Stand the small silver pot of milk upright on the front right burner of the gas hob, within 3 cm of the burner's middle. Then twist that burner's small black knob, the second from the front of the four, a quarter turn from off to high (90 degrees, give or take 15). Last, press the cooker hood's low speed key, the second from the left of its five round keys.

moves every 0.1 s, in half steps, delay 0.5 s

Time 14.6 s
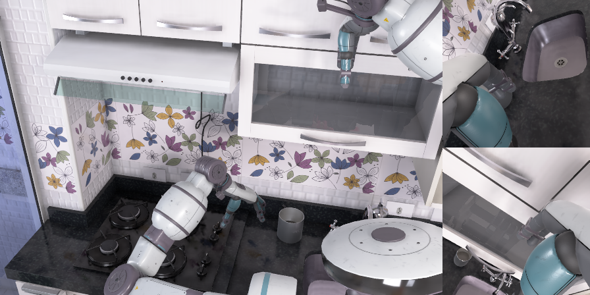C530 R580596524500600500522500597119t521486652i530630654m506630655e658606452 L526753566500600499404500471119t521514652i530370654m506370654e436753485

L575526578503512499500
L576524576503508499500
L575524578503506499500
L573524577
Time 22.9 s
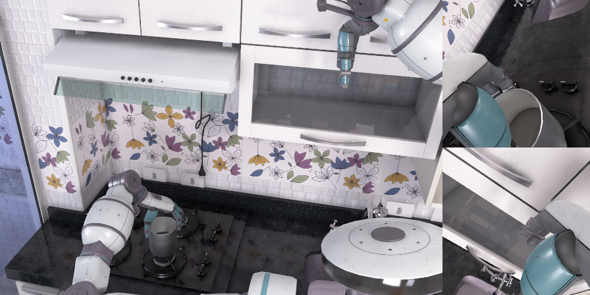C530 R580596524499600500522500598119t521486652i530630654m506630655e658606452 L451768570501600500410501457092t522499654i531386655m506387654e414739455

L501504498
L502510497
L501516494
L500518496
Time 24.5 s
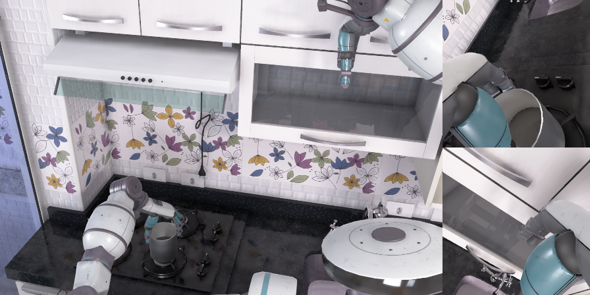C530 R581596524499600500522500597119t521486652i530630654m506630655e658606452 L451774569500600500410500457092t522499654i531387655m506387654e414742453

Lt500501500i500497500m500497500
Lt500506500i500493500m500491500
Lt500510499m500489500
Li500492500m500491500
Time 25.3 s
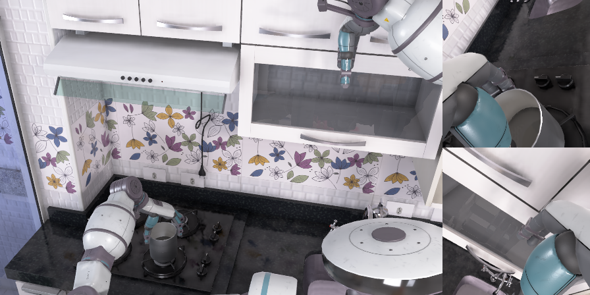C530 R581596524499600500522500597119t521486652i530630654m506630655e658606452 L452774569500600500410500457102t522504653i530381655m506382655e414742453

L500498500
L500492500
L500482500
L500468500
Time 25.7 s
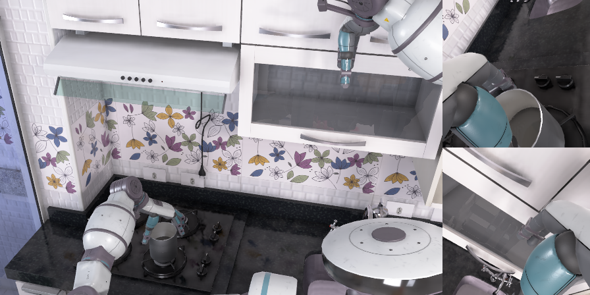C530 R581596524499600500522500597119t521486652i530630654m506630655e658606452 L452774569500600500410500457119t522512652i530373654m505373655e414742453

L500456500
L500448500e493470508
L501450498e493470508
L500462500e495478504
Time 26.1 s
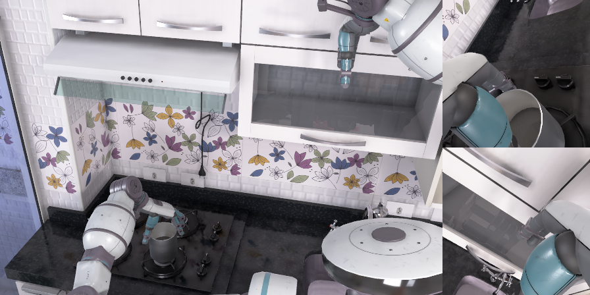C530 R581596524499600500522500597119t521486652i530630654m506630655e658606452 L452773569500600500410500457117t522511653i530375655m505373655e414741454

L502478501
L500490500
hold
hold
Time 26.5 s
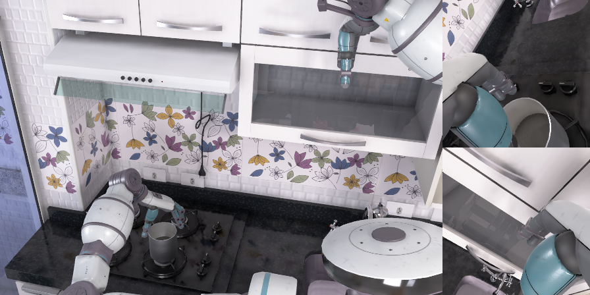C530 R581596524499600500522500597119t521486652i530630654m506630655e658606452 L451765569500600500410500457117t522511653i530375655m505373655e413737455

hold
L511500502500502500500t500497501m500501500
L525500501500506500500t500493501i500502500m500505500
L547500500500510500500t500490501i500506500m500508500
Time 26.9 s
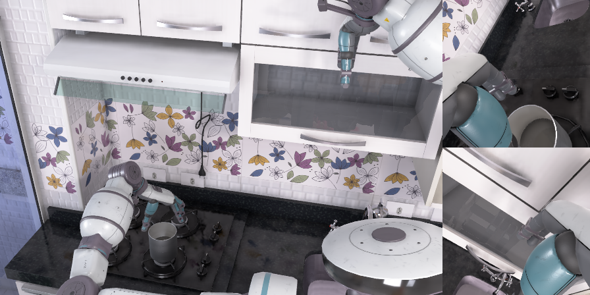C530 R581596524499600500522500597119t521486652i530630654m506630655e658606452 L452759569500600500410500457117t522511653i530375655m505373655e412734455

L563500500500512500500t499489500i500508499m500510500
L573500499500514500500t499491499m500511500
L577500500500514500500t499492499i500505499m500511500
L579504501501514498500t500491500i500507500m500511500
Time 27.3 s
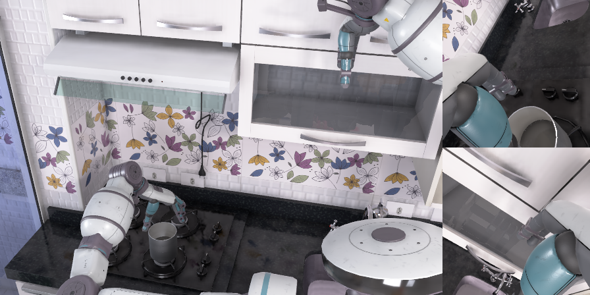C530 R580596524499600500522500597119t521486652i530630654m506630655e658606452 L453759569500600500409500458115t522510653i530375655m505373655e413734456

L576508501501516498500t500490500i500509500m500511500
L573520499498516499500t500489500i500510500m500511500
L568532499498514499500t500491500i500510500m500511500
L556548501501514498500t500491500i500511500m500511500
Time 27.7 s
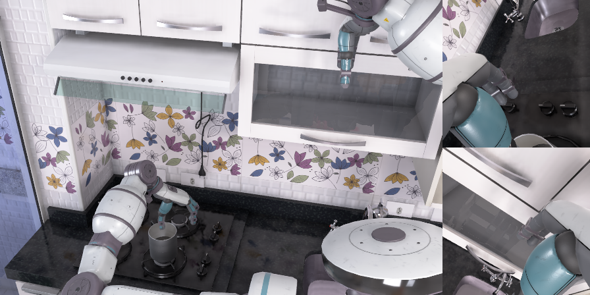C530 R581596524499600500522500597119t521486652i530630654m506630655e658606452 L465759569499600500406499466093t521497654i529384655m506384655e415736460

L539562500501514498500t500491500i501511500m500505500
L523572500500514500500t500493500i501506500m500505500
L512576500500512500500t501494499i500505499m500504499
L504574500t500502500i500502500m500501500
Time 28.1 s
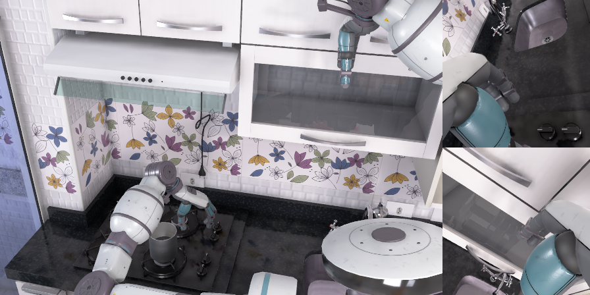C530 R581596524499600500522500597119t521486652i530630654m506630655e658606452 L483762568499600500402499479066t521484653i529396655m506400655e420742468

L500570500500502500500t500499500i500503500m500501500
L500554500t501491498i500506499m500503499
L500534500t500499500i500501500m500501500
L498516499m500499500
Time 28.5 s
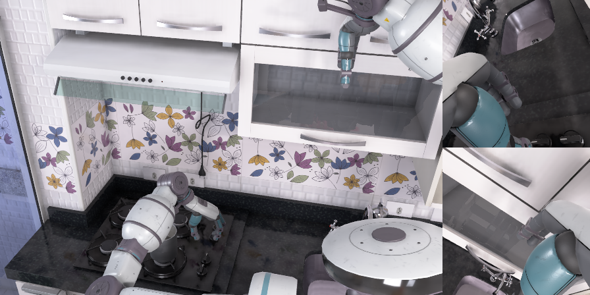C530 R581596524499600500522500597119t521486652i530630654m506630655e658606452 L491775569500600500401500489046t521474653i530407655m506409655e425750471

Li500498501
hold
hold
L500510500t500498500i500502500m500501500
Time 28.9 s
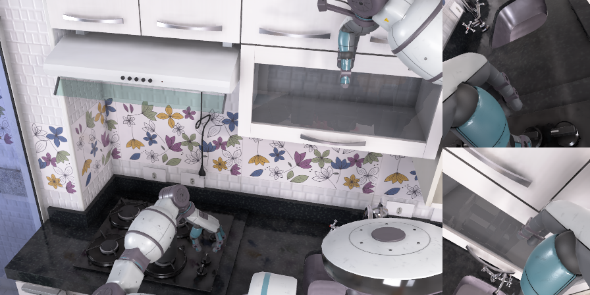C530 R581596524499600500522500597119t521486652i530630654m506630655e658606452 L492789569500600500400500491037t522469652i530412654m506412654e427755469

L498522499t500495500i500506500m500505500
L499532497t500491500i500509500m500508500
L498536499t500489500i500510500m500510500
L498534499500502500500t500489500i500511500m500511500
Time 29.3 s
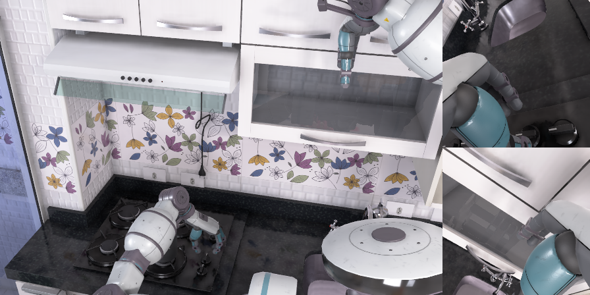C530 R581596524499600500522500597119t521486652i530630654m506630655e658606452 L492790568500600500400500491043t521473653i530410655m506410654e427756468

L500528500t500491500i500506500m500506500
L501514498t500497500i500505499m500505500
Lt500501500m501500500
L500500500t502488496i500510497m500504498
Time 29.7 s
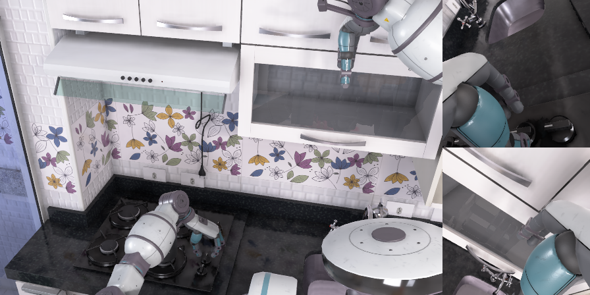C530 R581596524499600500522500597119t521486652i530630654m506630655e658606452 L491795568500600500400500491029t521467653i530418655m506417654e427757467

L502500501500498500500t503475491i499516494m500508496
L502500501500484500500t503478492i499513495m500507497
L503498502500468500500t503477491m501508497
L504498500500462500500t504475490i500511495m501509496
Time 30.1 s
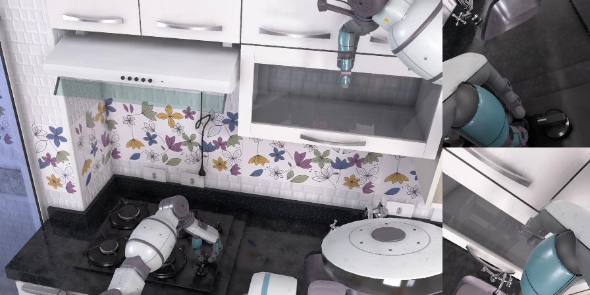C530 R581596524499600500522500597119t521486652i530630654m506630655e658606452 L491800568500600500400500491013t521459654i530426654m506425655e427759466

L504498500503462499500t504473489i500512495m500510496
L505498503503460499500t504474490
L505498503500460500500t504476490i500511495m500509496
L505498503500460500500t504477491i500510496
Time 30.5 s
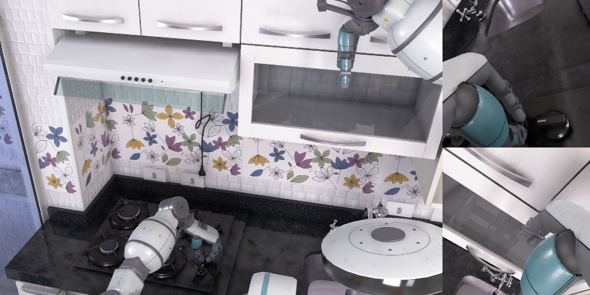C530 R580596524499600500522500598119t521486652i530630654m506630655e658606452 L491800568500600500401500487007t521457652i529434652m506425654e427759465

L503498502503460499500t504479492i499509496m501508497
L503498502503462499500t503479493i499508497m501507497
L503498502500462500500t503480493m500507497
L502498504500460500500
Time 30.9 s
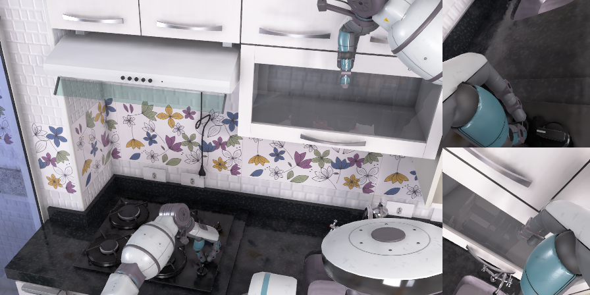C530 R580596524499600500522500597119t521486652i530630654m506630655e658606452 L492800568500600500409500460006t520456652i530434652m506426654e423757459

L502498504502460501500
L502498504502462501500t504481493i500507497
L502498504502462501500t504481494
L502498504502460501500
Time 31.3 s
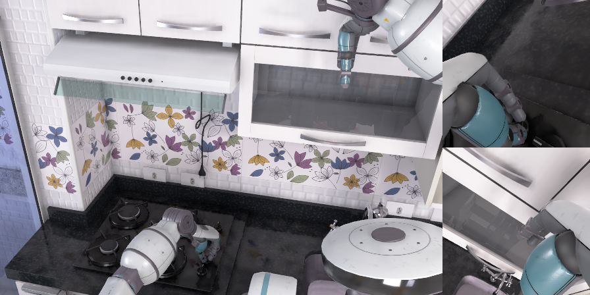C530 R580596524499600500522500597119t521486652i530630654m506630655e658606452 L492800568500600500426500433007t520457652i530434652m506425654e420755454

L502498504500460500500
L501498503500462500500
L501498503502462501500
L501500503502460501500
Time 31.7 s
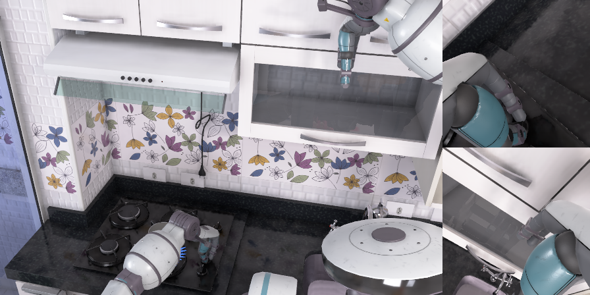C530 R581596524499600500522500597119t521486652i530630654m506630655e658606452 L493800569500600500445500416007t520457652i530434653m506425654e419756451

L501500503499460502500t504482494i499506498
L501500503499462502500
L501498503501464503500
L500498500501476503500
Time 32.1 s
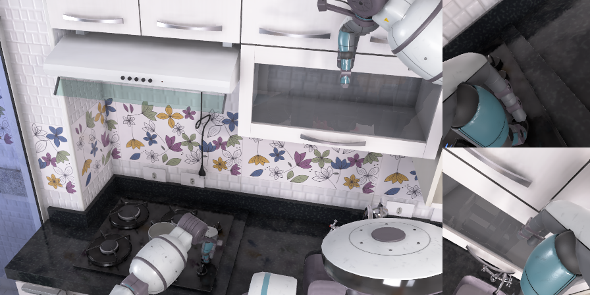C530 R580596524499600500522500597119t521486652i530630654m506630655e658606452 L493800569501600500475500403007t520457652i530434652m506425654e421760450

hold
Lt504484494
L498500499500500500500
hold
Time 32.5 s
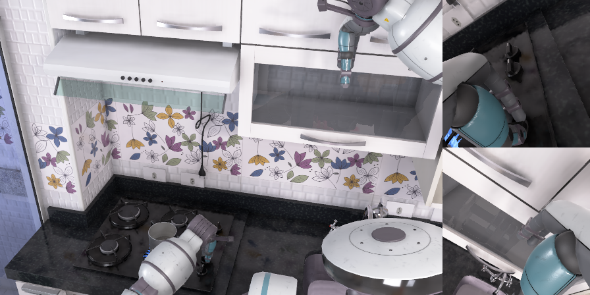C530 R581596524499600500522500597119t521486652i530630654m506630655e658606452 L493800570501600500503500400007t520457652i529433653m506425654e426767452

Lt504483494i500507497
Lt503486496i500506498m500506498
L498498499t501495499i500502499m500502499
L498496499t500501500i500499500m500499500
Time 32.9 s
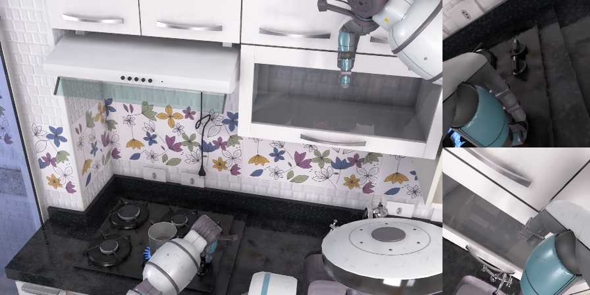C530 R581596524499600500522500597119t521486652i530630654m506630655e658606452 L493800570500600500510500401007t520456652i529433653m506425654e428770453

L500492500
L500488500t500501500i500499500m500499500
L498476499i500499500
L498460499t500503500i500495500m500497500
L498434499t501507500i500489501m500493500
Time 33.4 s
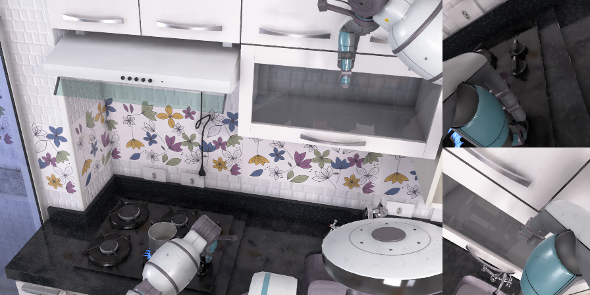C530 R581596524499600500522500597119t521486652i530630654m506630655e658606452 L493800570500600500510500401009t520457652i529433653m506424654e428770453

L497412498503500499500t501508500i500488501
L490398494510502499500t501506501i500491501m500497500
L485394491517504499500
L479392488524504498500i500498501
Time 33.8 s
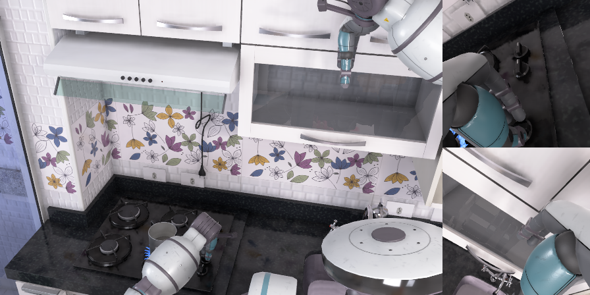C530 R580596524499600500522500597119t521486652i530630654m506630655e658606452 L493796570500600500510500401011t520459652i529431653m506423654e427769454

L474394485532504498500
L469398481534506497500
L465400481534508497500
L460402481536506498500
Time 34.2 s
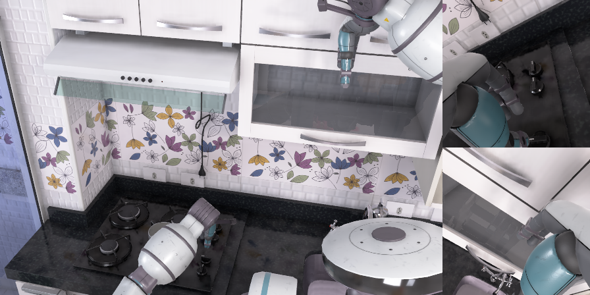C530 R581596524499600500522500598119t521486652i530630654m506630655e658606452 L491777569500600506509506401029t521467653i530418654m506416654e424762456

L456404480536506498500
L450408479536506498500
L446410477537506497500
L443412475537506497500
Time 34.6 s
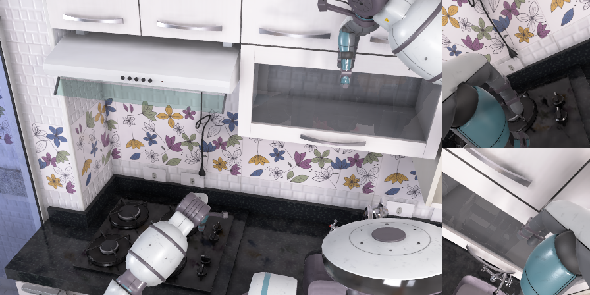C530 R581596524499600500522500597119t521486652i530630654m506630655e658606453 L485753567503596529506528404030t521467653i530417655m506417654e420759447

L442412477536504498500
L443412478536504498500
L445412479537506497500
L445412479537506497500
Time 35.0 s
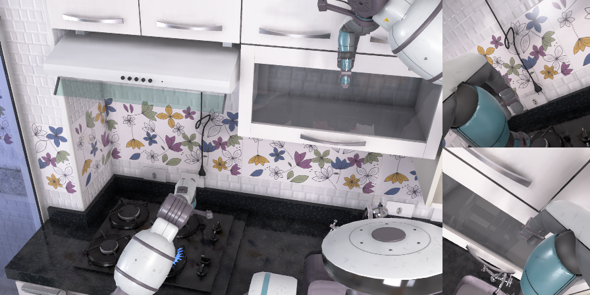C530 R581596524499600500522500598119t521486652i530630654m506630655e658606452 L475732563507585553502553415030t521467653i530417655m506417654e423769437

L448410478537506497500
L452408478537506497500
L453408481537506497500
L453408481537504497500
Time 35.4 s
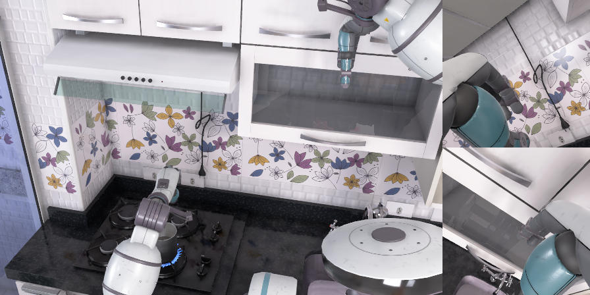C530 R581596524499600500522500598119t521486652i530630654m506630655e658606452 L463711559510567573500574432030t521467653i530417655m506417654e428778431

L456406480539504498500
L459406482539506498500
L459406482537506497500
L459406482535506496500
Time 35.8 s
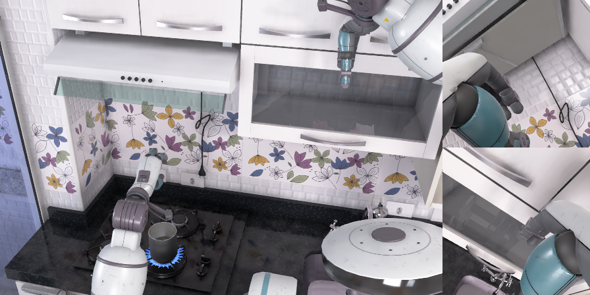C530 R581596524499600500522500597119t521486652i530630654m506630655e658606452 L454693555515548586499587451030t521467653i530417655m506417654e431782430

L461404483534506497500
L463402485527504498500
L465398484518502497500
L469396481510500499500e461430526
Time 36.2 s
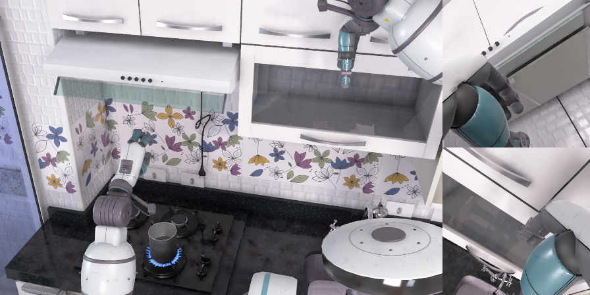C530 R581596524499600500522500597119t521486652i530630654m506630655e658606452 L444669550520520596500598480030t521467653i530417655m506417654e431781434

L471398482e456420515
L475408483
L479422485
L485446491
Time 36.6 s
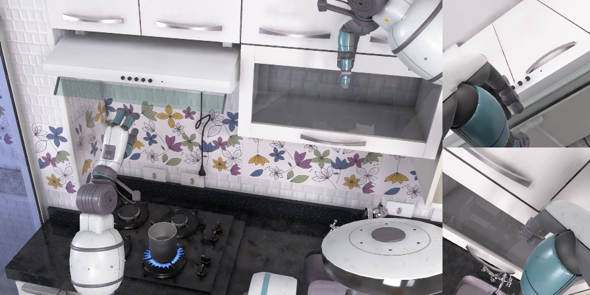C530 R580596524499600500522500597119t521486652i530630654m506630655e658606452 L436647547524498597501600501030t521467653i530417655m506417654e427775441

L490468497
L496486500
hold
hold
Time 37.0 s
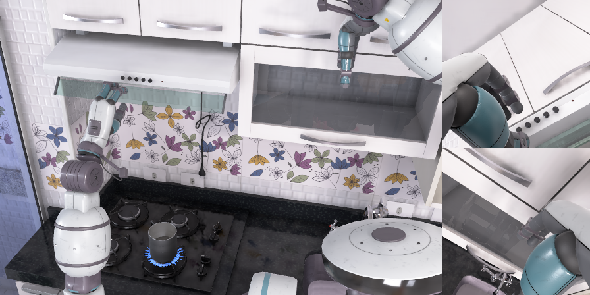C530 R581596523499600500522500597119t521486652i530630654m506630655e658606452 L430626543524496597501600504030t521467653i530417655m506417654e419758446

hold
L500500500t506498500i501494500m500499500
Lt535484497i502469500m500484505
Lt558460482i504443492m500454505
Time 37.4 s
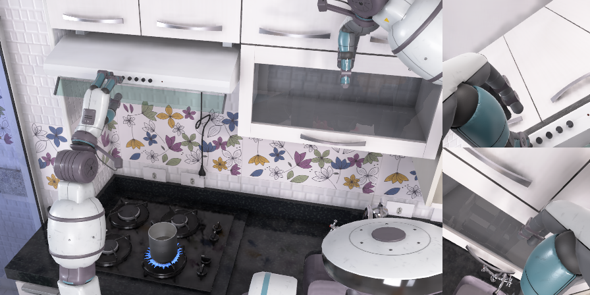C530 R581596524499600500522500597119t521486652i530630654m506630655e658606453 L428619542524496597501600504030t521467653i530417655m506417654e416751447

Lt557439462i506424472m500417487
Lt526429448i505445472m501422474
Lt494442455i503469478
Lt483467474i502489490
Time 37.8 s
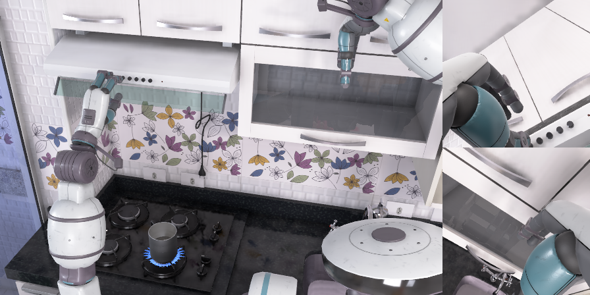C530 R581596524499600500522500597119t521486652i530630654m506630655e658606452 L428619542524496597501600504031t525466654i530413655m506416655e416752447

Lt488490494i499500501m500497498
Lt497508507i492527521m499526516
Lt493526515i488567533m499583518
Lt480543514i492595524m501616477
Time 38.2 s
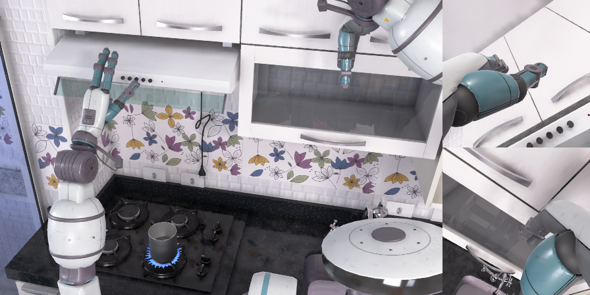C530 R581596524499600500522500597119t521486652i530630654m506630655e658606452 L428619542524496597501600504049t592406617i536337634m506336647e416752447

Lt464553502i497583506m503590444
Lt466544492m502540448
Lt478527493i501516497
Lt488512494i501503499m501502492
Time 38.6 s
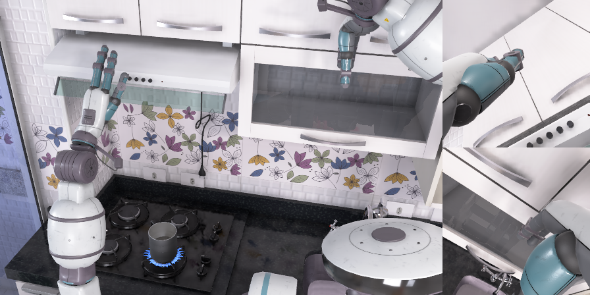C530 R581596524499600500522500597119t521486652i530630654m506630655e658606452 L428619542524496597501600504019t574380599i531344640m506336647e416752447

Li501505499m500500494
L501500505t497501498m500500496
L502502515t498500498
L505502531t499500498
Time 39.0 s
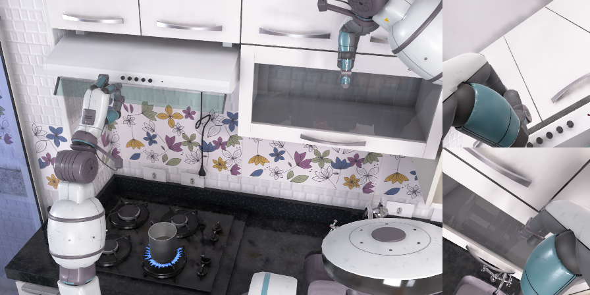C530 R581596524499600500522500597119t521486652i530630654m506630655e658606452 L428619542524496597501600504000t540439607i525436655m508445600e416752447

L508504549i500502499
L510504557i500501500
L510504557
L510502546
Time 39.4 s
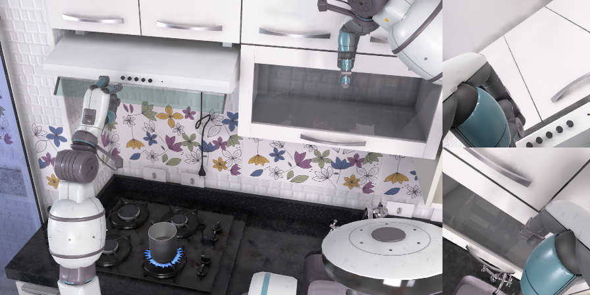C530 R581596524499600500522500597119t521486652i530630654m506630655e658606452 L429619543524496597501600504000t531445601i526440654m508446593e416751447

L508500530
L505498519
L502498515
L502500513
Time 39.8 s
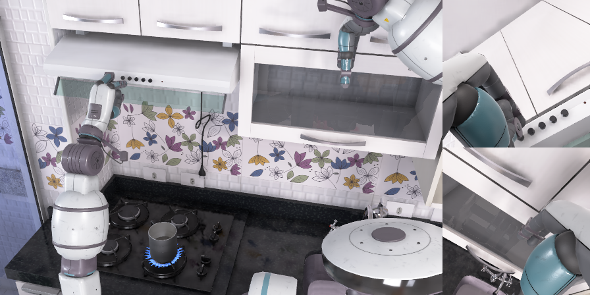C530 R581596524499600500522500597119t521486652i530630654m506630655e658606452 L430620553524496597501600504000t530445600i526441653m508446593e415748449

hold
L503504511
hold
Li499498501
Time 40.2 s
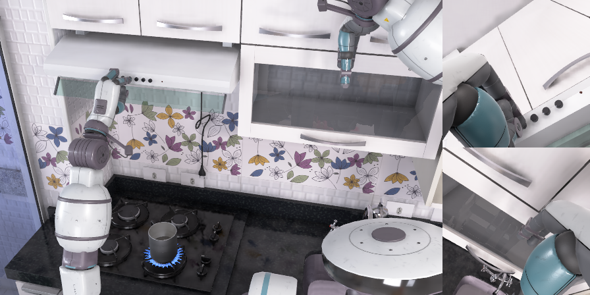C530 R581596524499600500522500597119t521486652i530630654m506630655e658606452 L432620560524496597501600504000t530445600i526441653m508446593e414745450

L500504507
L499502497i499497501
L495500478i499498501e501510491
L488502453e504522489
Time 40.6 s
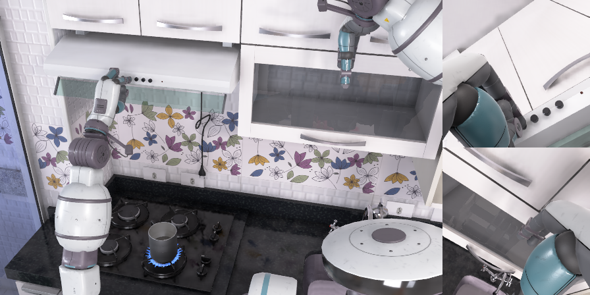C530 R580596523499600500522500597119t521486652i530630654m506630655e658606452 L432620560524495597501600505000t530446600i526442653m508446593e414744450

L484500434e509530489
L483498427i500501500
L488498439
L492502463
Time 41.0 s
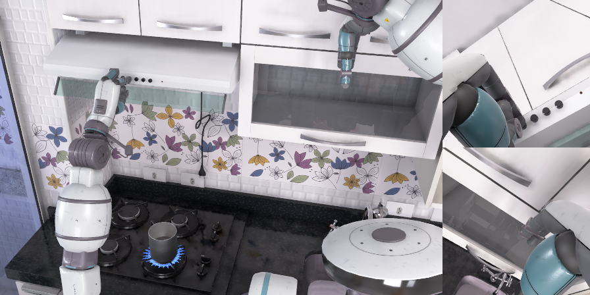C530 R581596524499600500522500597119t521486652i530630654m506630655e658606452 L432620559524496597501600504000t530446600i526440654m508446593e414745450

L498502485
hold
L500500500i500501500
hold
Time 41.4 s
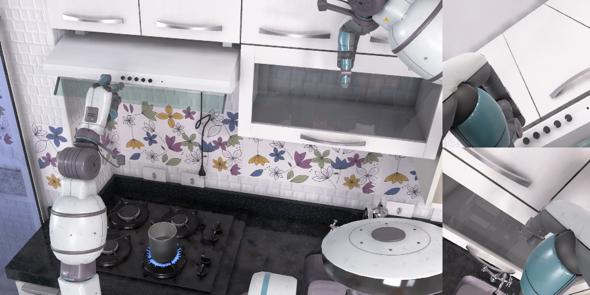C530 R580596523499600500522500598119t521486652i530630654m506630655e658606452 L428620545523495597501600504000t530446600i526440654m508446593e416750448

Li500501500
L500500500
hold
L500502504
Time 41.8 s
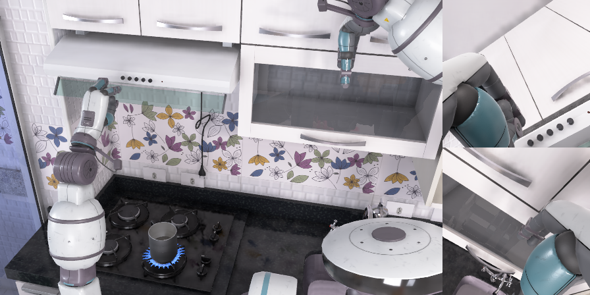C530 R581596524499600500522500597119t521486652i530630654m506630655e658606452 L428620542524496597501600504000t530446600i526440654m508446593e416753447

hold
hold
hold
hold
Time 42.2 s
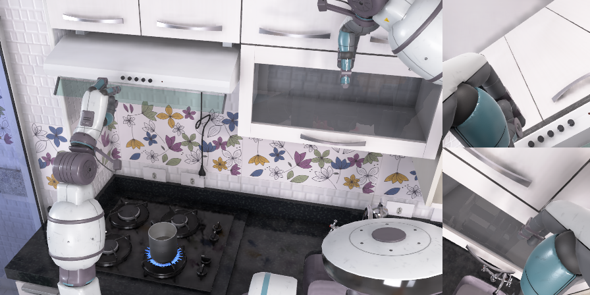C530 R581596523499600500522500597119t521486652i530630654m506630655e658606452 L428620542524496597501600504000t530446600i526441653m508446593e416752447

hold
hold
hold
hold
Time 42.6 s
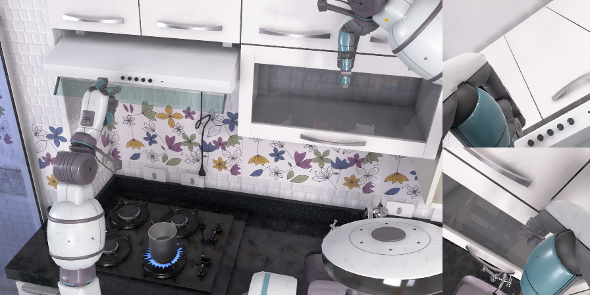C530 R581596524499600500522500597119t521486652i530630654m506630655e658606452 L428620542524496597501600504000t530446600i526441653m508446593e416752447

hold
hold
hold
hold
